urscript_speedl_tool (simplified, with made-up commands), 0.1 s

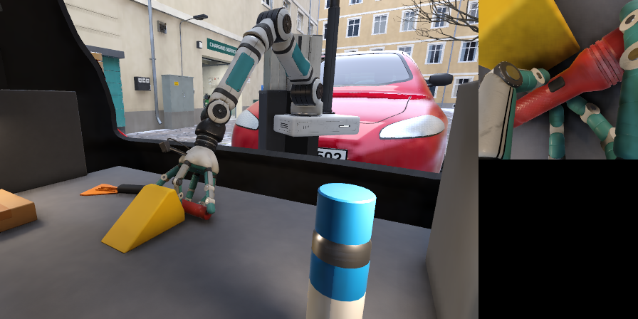R -132 256 600, -26 84 -47, 41 54 73, 29, tips 0 -29 147, 95 -33 142, 11 15 144, -14 15 144, -94 -30 144. Camera 277, 0 23 97, 100 0 0

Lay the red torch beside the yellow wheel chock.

speedl(in_tool([0.001, -0.011, -0.019, 0.00, 0.00, 0.00]), a=5)
rq_move(176)
set_thumb([0.000, -0.051, -0.002])
set_index([0.070, -0.016, -0.039])
set_middle([0.053, 0.074, 0.016])
set_ring([-0.024, 0.042, 0.017])
set_little([-0.052, -0.011, -0.031])
